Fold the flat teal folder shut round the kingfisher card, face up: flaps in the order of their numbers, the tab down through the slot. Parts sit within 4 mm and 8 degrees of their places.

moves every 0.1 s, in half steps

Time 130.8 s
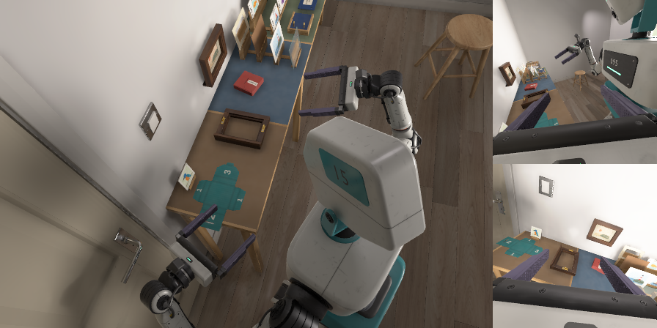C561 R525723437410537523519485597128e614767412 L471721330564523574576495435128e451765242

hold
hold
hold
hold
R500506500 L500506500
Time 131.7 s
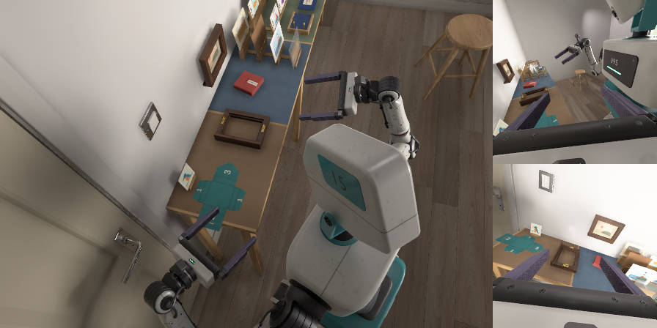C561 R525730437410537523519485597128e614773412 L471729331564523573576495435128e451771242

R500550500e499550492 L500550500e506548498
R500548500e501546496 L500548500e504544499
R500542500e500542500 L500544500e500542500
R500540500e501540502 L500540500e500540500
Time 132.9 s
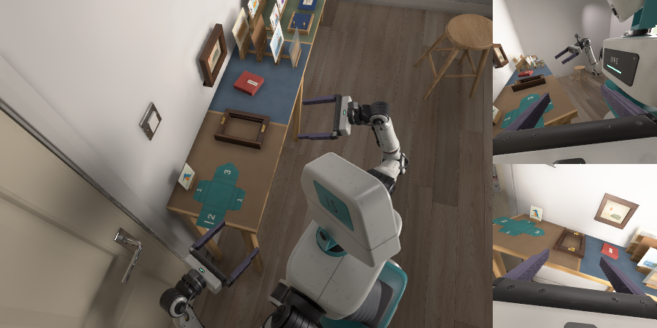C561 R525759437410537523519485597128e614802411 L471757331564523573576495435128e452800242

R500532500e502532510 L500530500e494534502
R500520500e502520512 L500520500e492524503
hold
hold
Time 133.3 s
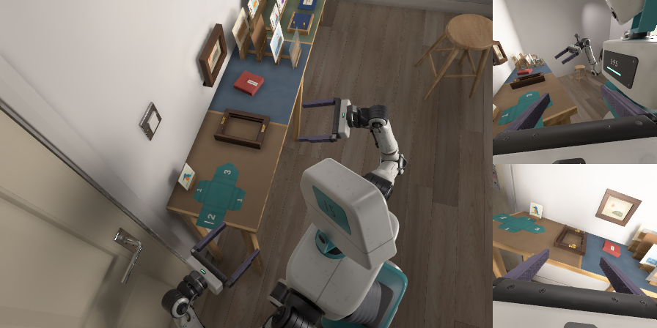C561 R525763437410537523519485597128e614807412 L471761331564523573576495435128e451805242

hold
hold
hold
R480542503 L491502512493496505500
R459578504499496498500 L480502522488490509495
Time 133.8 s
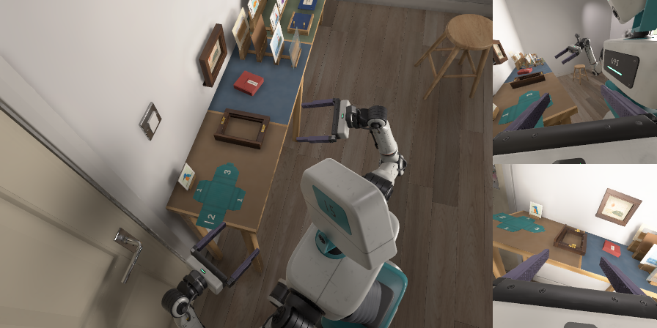C561 R523766438410537523519485597128e613809410 L470761331563525574577495436128e449804242

R445564494501484496500 L476502528484488510500
R440528481502472493500 L477502525484490510500
R442504474501464491500 L479502525486490509500
R445488471501462491500 L478502527486488509496
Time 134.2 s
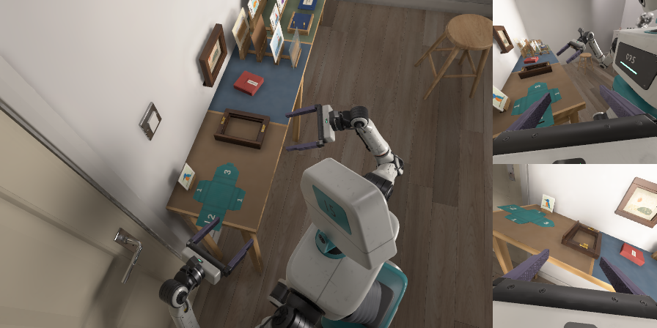C561 R510774434409541506500484599128e612808413 L465761337554538575582494443123e443795244

R447480470501464491500 L478502527484488510500
R449476470501464491500 L477502525484488510500
R450474469501462491500 L477502525486488509500
R453472470501464491500 L477502525486490509495
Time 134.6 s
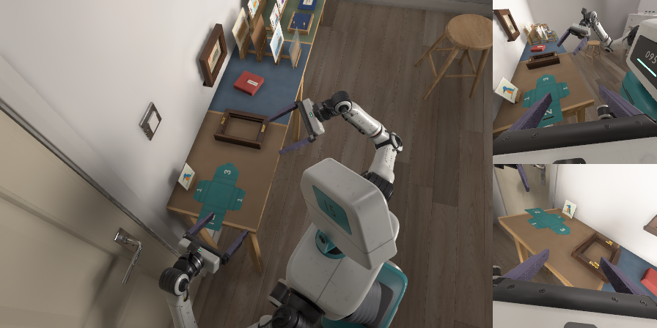C561 R499770428414548481471485594128e608791428 L460762343545551574587494451119e437787248

R459472475501468491500e460428548 L481504524488492509500
R463474479502472493500e435460538 L483504523488490509500
R460474478501470496500e409486531 L483504523488490509500
R456472473500468494500e391490527 L479504525488490509500
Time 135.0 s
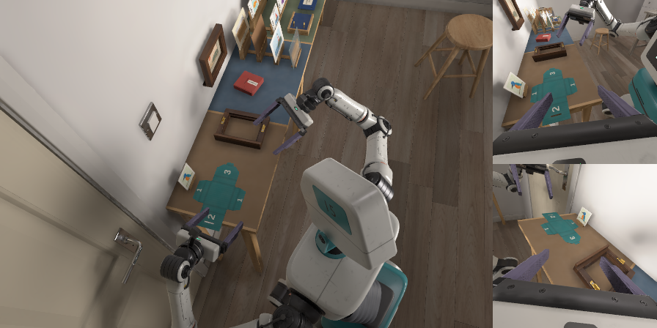C561 R490765423424553462448487585128e594780437 L456762349536561571591496458114e433780254

R452470468501466491500e378480521 L476506528486490509495
R450468469501464491500 L477510530484490510500
R450470469501464491500 L477514532486490509500
R450472469501464491500 L477518532488490507500
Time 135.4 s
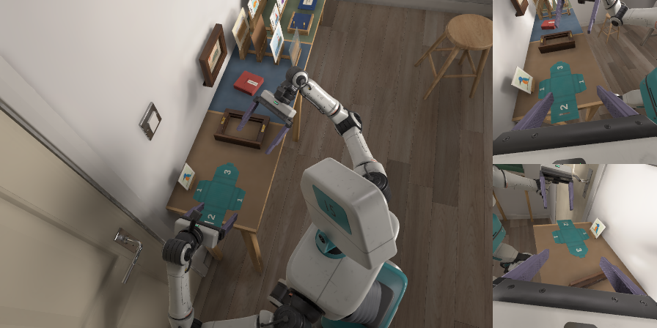C561 R479758416442559443426491567128e567774440 L451765355526571566594498465109e431774262

R450474467502464493500e405440490 L479520529489492506493
R448476468502466493500e416426486 L480526528492494507500
R447478470501466491500e419420476 L484530527496496506500
R442482470501466491500e411414460 L485532524497496503500
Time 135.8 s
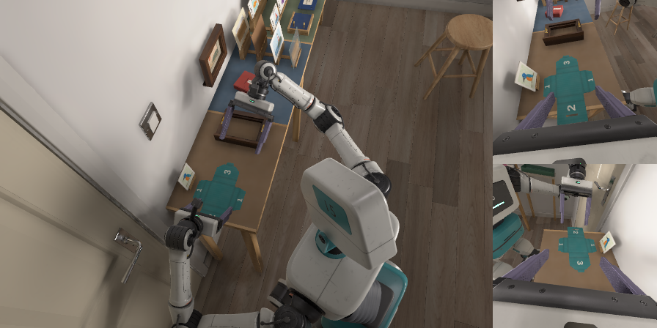C561 R468753408465562430410497543128e546758436 L447770362520576562595500470102e430773268

R441498472500472494500e416434452 L487536522
R445528477497484499500e440478462 L489538521
R457540488496494499500e468502477 L493530517500500500500
R478524497e490506491 L499514509
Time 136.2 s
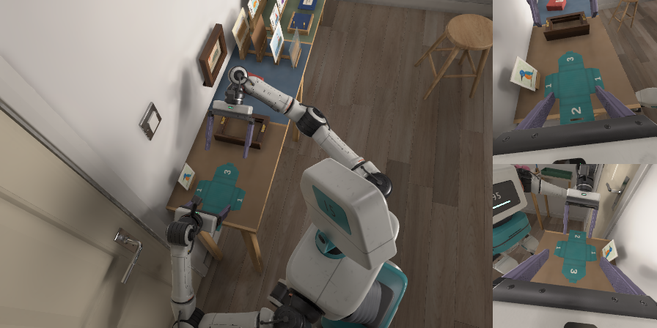C561 R456757403478562425404500528128e532750428 L445778366519577562596500471102e431776269

hold
L499500498
hold
hold
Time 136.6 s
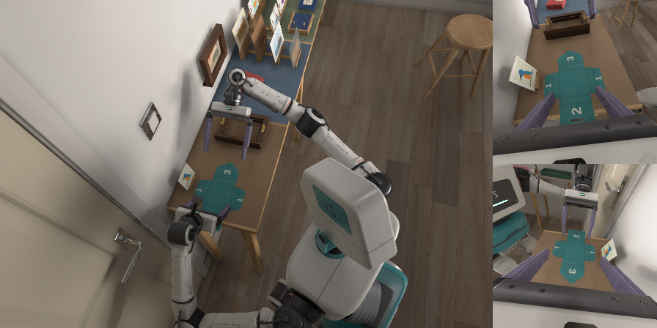C561 R456757403478562425404500529128e532750427 L444778366519577562596500471102e431777269

R500500500 L499514503500500500497
L497528503
L497534503
L499532503
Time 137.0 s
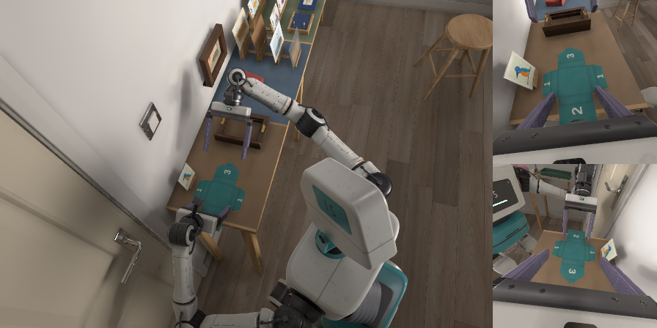C561 R456757403477562425404500529128e532750427 L444783367519577562596500471099e432779267

L499520503
hold
hold
L500502500500500500489
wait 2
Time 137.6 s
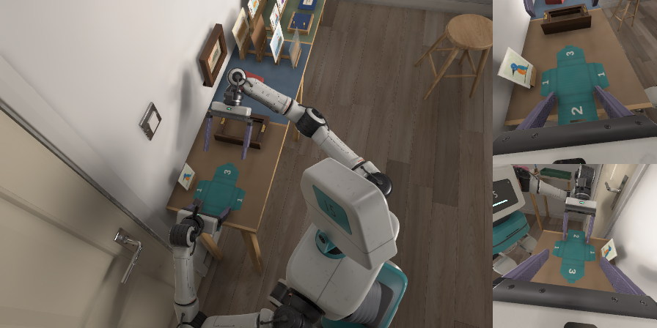C561 R456757403477562425404500529128e532750427 L444785367519576562596500471099e432781267

hold
hold
hold
L500502500498500501497
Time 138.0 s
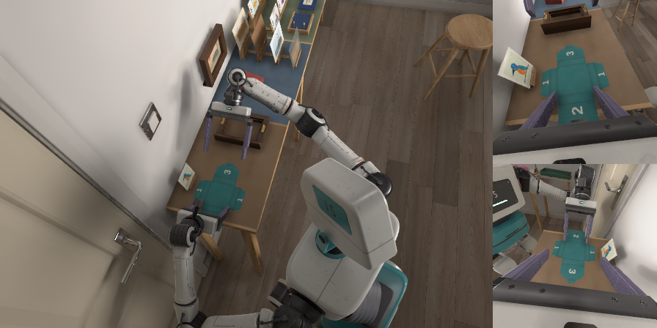C561 R456757403477562425404500529128e532750427 L444785367519576562596500471090e432781267

L500502500498500501497
L500500500500500500500
L500492500502500499500
L500478500504500499500
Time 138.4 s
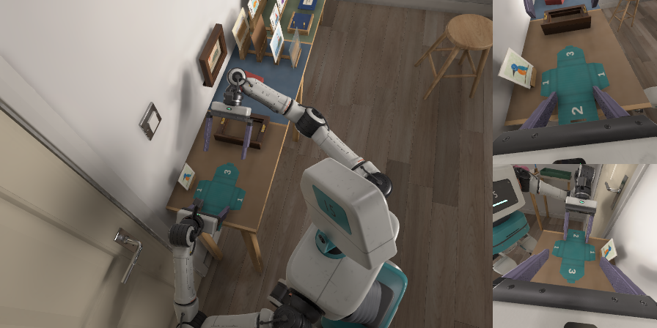C561 R456757403477562425404500529128e532750427 L444784367519576562596500471090e432780267

L498460501506500500500
L500452500506500498500
L500454500506500498500
L500460500506500498500
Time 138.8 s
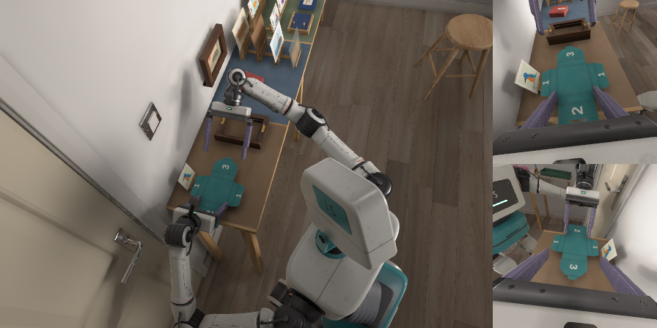C561 R456757403477562425404500529128e532750427 L444775367520573565596500471090e431777268

L500476500
L500492500502500499500
hold
hold
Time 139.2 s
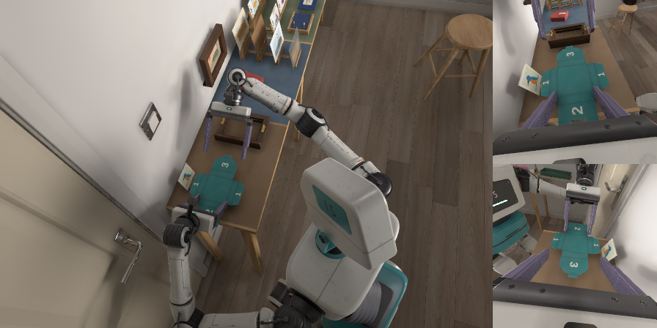C561 R456757403477562425404500529128e532750427 L444772367520572566596500471090e431776268

L503500509
L505500519
L507500531
R501506502 L509500537
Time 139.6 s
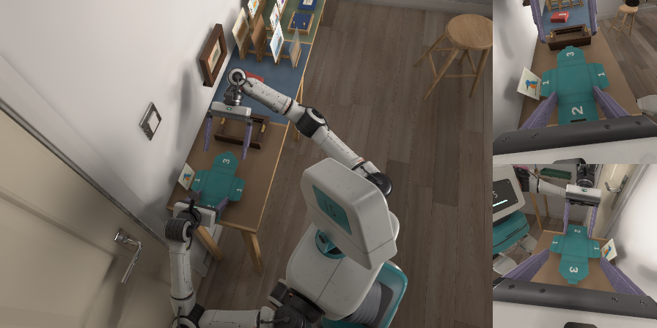C561 R456757403477562425404500529128e532750427 L445772371521572566596500471090e431775272

R498530507498500501500 L510500535
R497558510496500501500 L507500525
R496578501496500501500
R497584491496500501500 L501500502
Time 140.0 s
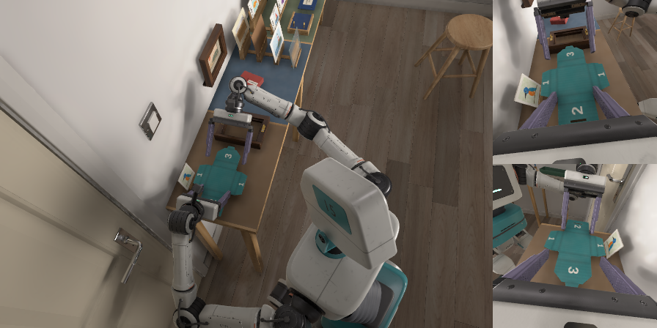C561 R455771404477560423404500529128e534758429 L446773376521572566596500471090e431775276

R497582486
R496572482498500501500 L500504500
R492546473 L500518500
R490520467 L500532500
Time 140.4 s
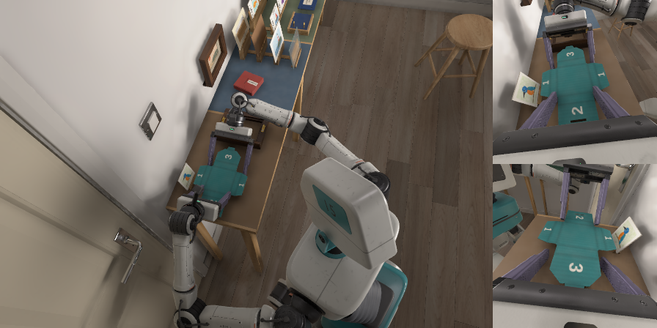C561 R454784399476559423404500529128e537769430 L447775377520572566596500471090e431776276

R492506477 L500540500498502501500
R497502492 L500542500494502502500
L500540500491500503500
L500532500491500503500
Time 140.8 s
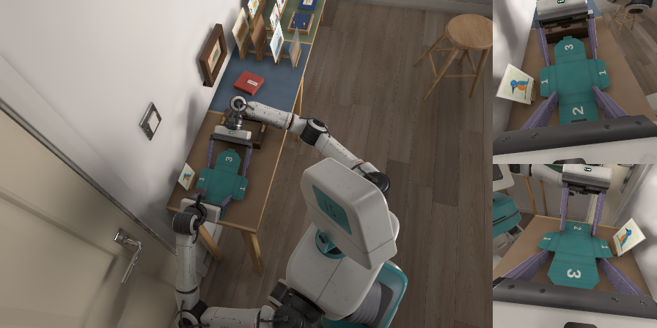C561 R453784397477559423404500529128e537770430 L447784377520575563595500470087e432779275

L500518500
hold
hold
hold
L500500500500500500500
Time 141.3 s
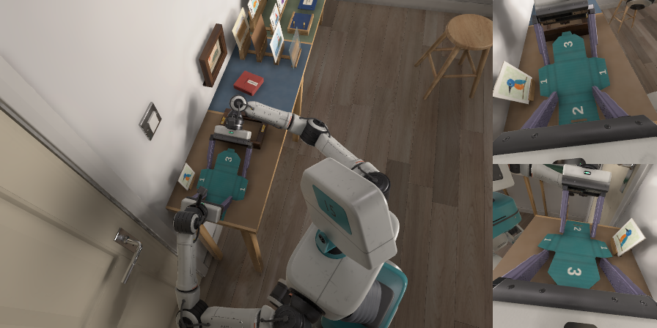C561 R453784397476559423404500529128e537770430 L447785377520576562595500470087e432779275

hold
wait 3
R500500500500500500460
hold
hold
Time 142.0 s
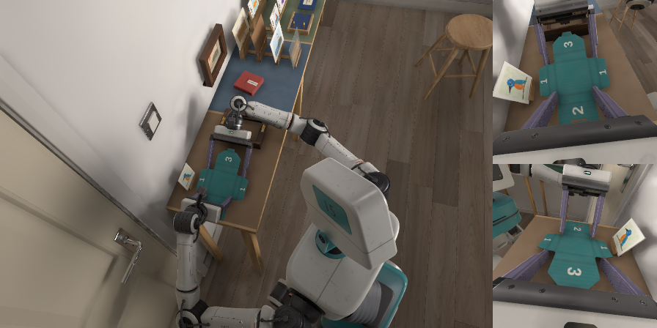C561 R453784397476559423404500529128e537770430 L447785377520576562595500470087e432779275

hold
hold
hold
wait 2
R500502500500500500497
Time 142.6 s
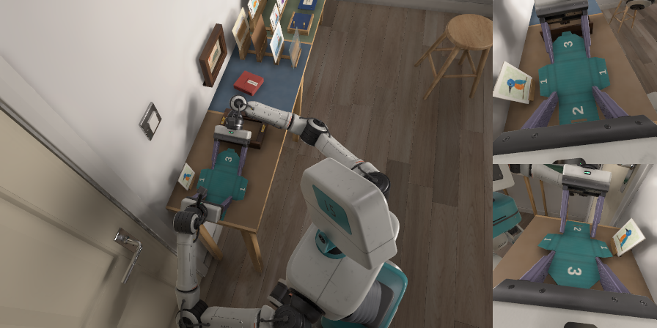C561 R453784397476559423404500529090e537770430 L447785377520576562595500470087e432779275

R500504500
R500506500
hold
hold
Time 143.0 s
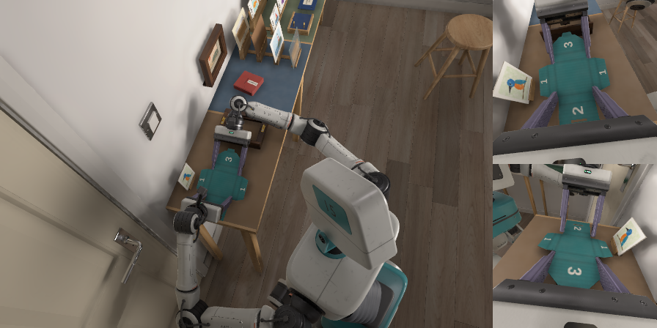C561 R453785397476559423404500529090e537770430 L447785377520576562595500470087e432779275

hold
hold
L499472496504496499509
L498444490510490498500
L497440486518480498500
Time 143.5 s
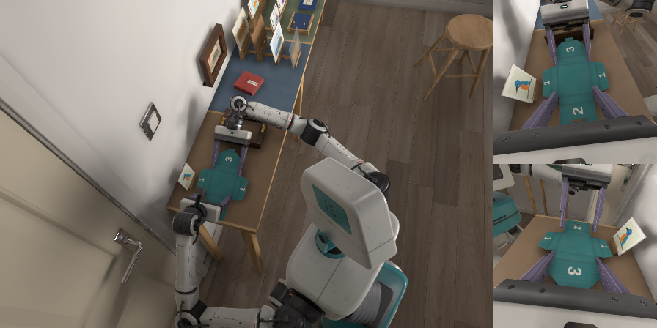C561 R453785397477559422404500529090e537770430 L446781376519575564596500472087e432777274

L496450489522472496500
L494462494521468499500
L491472499520468501500
L489480504518466502500
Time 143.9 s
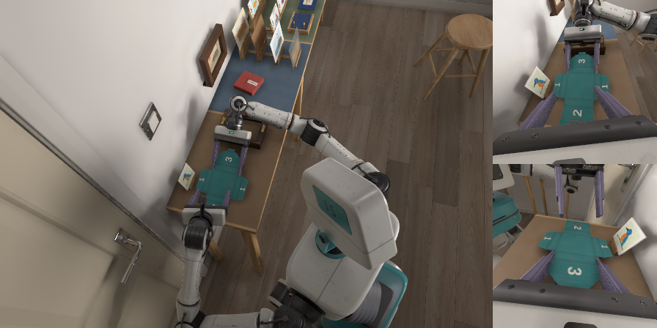C561 R453785397477559423404500529090e537770430 L445770374501562578600502497096e432778267

L486488509515466505500
L487494511513466506500
L487496511513464506500
L488496513513464506500
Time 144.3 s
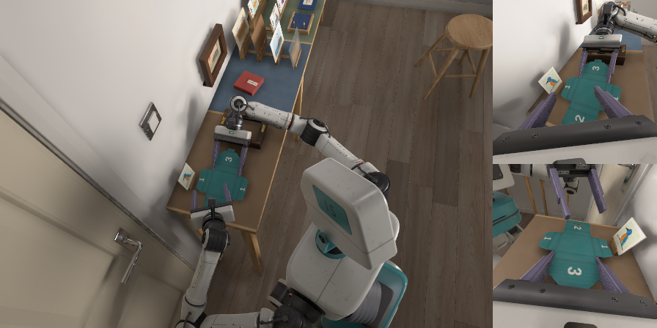C561 R453785397477559423404500529090e537770430 L442768376477553582597505524096e432780268

L486498514511464507500
L484500514511464507500
L484500514512464509500
L486500514512464509500
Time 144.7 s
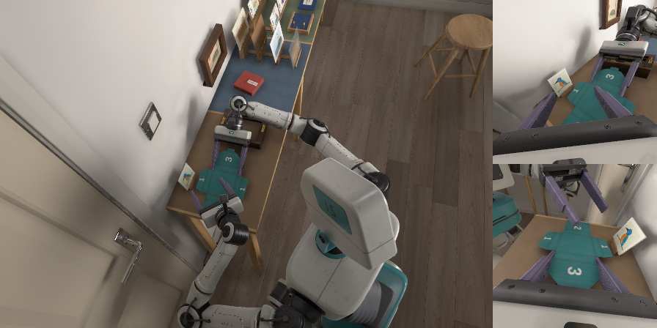C561 R453785397477559423404500529090e537770430 L439768379456545577588507547096e433781279

L486502516511462507500e503478556
L485502516509462507500e498454552
L485502516510464509500e499438551
L486502516511464507500e502420552
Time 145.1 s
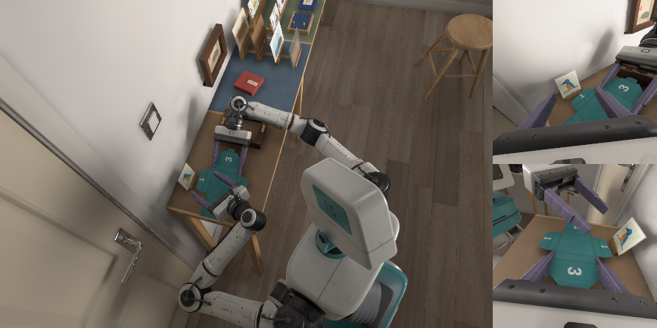C561 R453785397477559423404500529090e537770430 L436768383430535563568507573096e434772291

L486502514511464507500e510414558
L484502514509464507500e517428560
L485504516509464507500e528450566
L487504517510464505500e537440565
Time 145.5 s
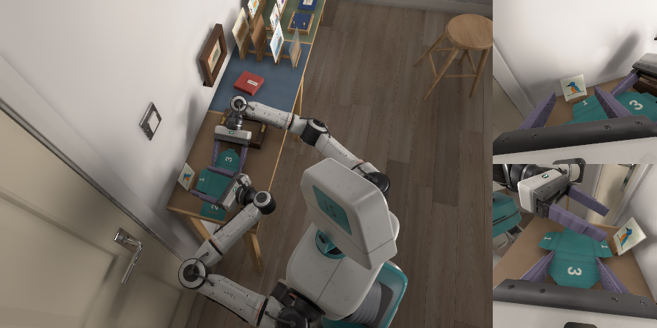C561 R453785397476559423404500529090e537770430 L433769386413525543545504589096e438757304

L488504515510468505500e542412557
L492500507506480504500e532434535
Le513474512
hold
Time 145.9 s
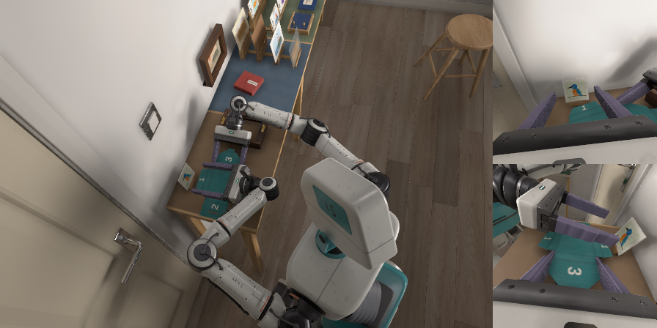C561 R453785397476559423404500529090e537770430 L431769388407520529530500595096e444744313

L500502500
hold
hold
L474512510500498500495e501486497
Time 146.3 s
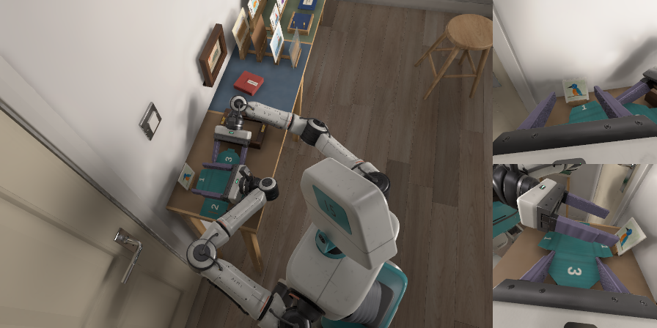C561 R453785397476559423404500529090e537770430 L431769388407521530530500595096e444744312

L449522518500498500491e502474495
L447520519e502474493
L459516515500500500487e502478495
L470510511e503482497
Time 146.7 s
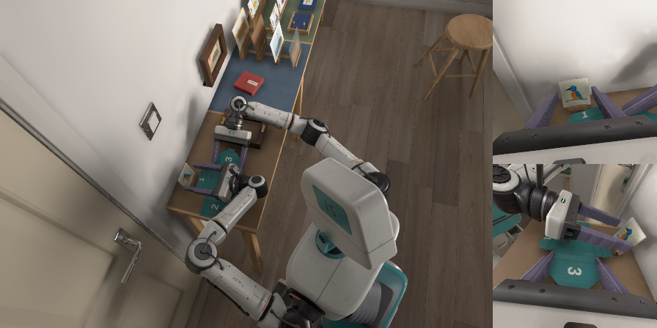C561 R453785397476559423404500529090e537770430 L421773392406521528529500596083e445739311

L477504508e501488496
L487504505e502492499
Le499496498
hold
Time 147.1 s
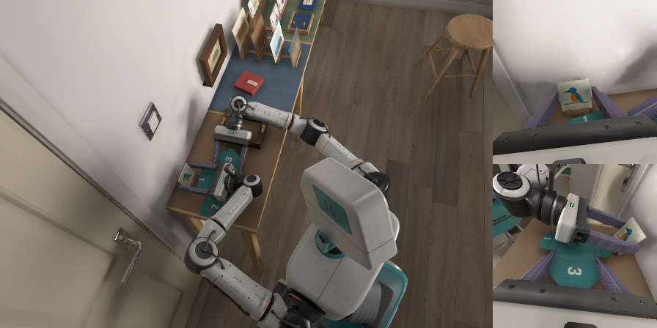C561 R453785397476559423404500529090e537770430 L417774393406521528529500596083e445737311

L500500500499500498490
L500500500
L500500500500500500500
hold
